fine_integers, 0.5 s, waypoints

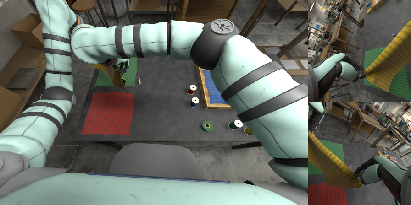R 468 172 214, 0 24 -97, 76 -63 -15, 0, tips 14 38 103, 18 46 107, 2 40 105. L 609 315 214, 0 24 -97, -76 63 16, 0, tips 14 -39 102, 19 -45 106, 4 -36 103. Base. Camera 141 9 583, 44 3 -90, 5 -100 0
46818,17212,21439,-26522,-12293,-1516,0,1353,3828,10259,1836,4639,10658,213,3963,10485,60856,31483,21380,-12648,27381,3384,0,1433,-3889,10245,1908,-4479,10629,384,-3574,10325,0,0,0

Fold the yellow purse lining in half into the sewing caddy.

46906,17018,21436,-26507,-12271,-1517,0,1754,6713,8454,1538,1841,9153,485,3031,9886,60949,31294,21391,-12639,27378,3415,0,1756,-6652,8466,1498,-1873,9173,488,-2775,9763,596,-2282,-1733
